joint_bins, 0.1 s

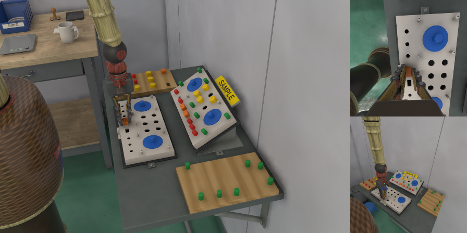R joints -36 27 46 98 -2 9 -62, 383 256 53, 0 -1 -100, 99 17 -1, 17. Torso joints 429. Base. Camera 547 -825 848, 2 80 -60, 100 -6 -4

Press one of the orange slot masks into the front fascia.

128 128 128 128 128 128 128 0 128 128 128 128
